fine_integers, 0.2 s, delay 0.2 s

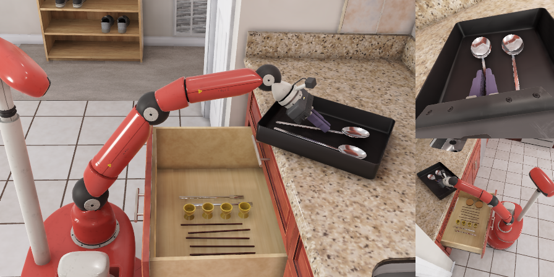R 1 -711 940, -30 -78 -55, -93 36 0, 7. Camera -1054 -239 1666, 80 -10 -59, -8 -100 5
58,-71100,94025,12674,-18382,6806,706

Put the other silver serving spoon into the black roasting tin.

75,-71107,93441,12663,-18373,6818,2406
